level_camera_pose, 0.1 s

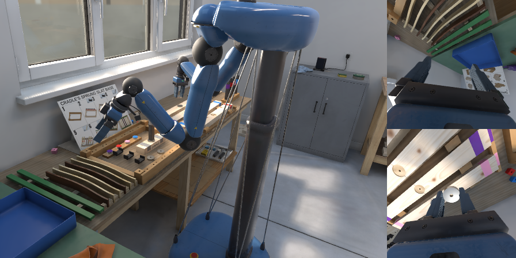R -56 624 1907, -8 100 -1, -79 -7 -60, 38. L -327 509 1031, -57 82 -12, 21 0 -98, 94. Base. Camera 790, 3 41 91, 100 -7 0
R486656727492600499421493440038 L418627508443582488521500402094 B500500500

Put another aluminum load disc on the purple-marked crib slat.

R496662737496600499418496443028
